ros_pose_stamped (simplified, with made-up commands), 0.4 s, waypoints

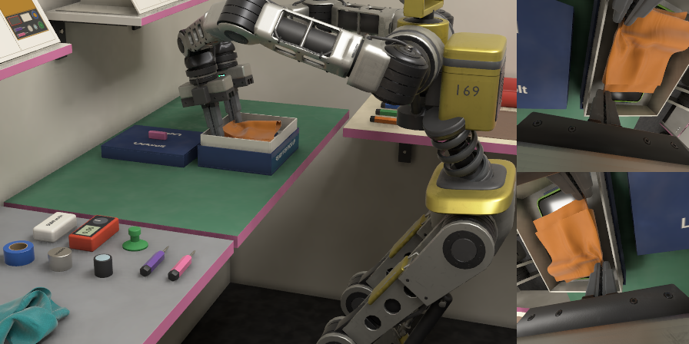R 469 -66 71, -24 8 -97, 97 -1 -24, 2. L 468 51 70, -24 0 -97, -97 0 24, 2. Base. Camera -202 1739 639, 30 -89 -34, -95 -32 0
right_pose: {position: {x: 0.4686, y: -0.0658, z: 0.0706}, orientation: {x: -0.706, y: -0.696, z: 0.061, w: 0.113}}
right_gripper: {position: 0.0023}
left_pose: {position: {x: 0.4682, y: 0.0509, z: 0.0697}, orientation: {x: 0.700, y: -0.704, z: -0.087, w: 0.086}}
left_gripper: {position: 0.0016}
base: {forward: 0.0000, left: 0.0000, turn_left: 0.000}

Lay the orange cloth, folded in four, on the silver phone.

right_pose: {position: {x: 0.4686, y: -0.0658, z: 0.0726}, orientation: {x: -0.707, y: -0.696, z: 0.061, w: 0.113}}
right_gripper: {position: 0.0143}
left_pose: {position: {x: 0.4683, y: 0.0510, z: 0.0717}, orientation: {x: 0.700, y: -0.704, z: -0.088, w: 0.086}}
left_gripper: {position: 0.0136}
base: {forward: 0.0000, left: 0.0001, turn_left: 0.000}
